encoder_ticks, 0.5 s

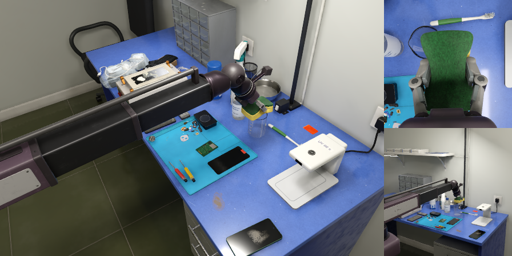R joints -3 199 201 -3 -55 4, 1041 51 184, 58 0 -82, 0 -100 0, 41. Torso joints 594. Camera 486 -545 791, 33 68 -66, 86 -50 -8
2010,199,201,2020,1425,2096,41,594

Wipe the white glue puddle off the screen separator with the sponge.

1921,176,178,1961,1417,2198,40,594
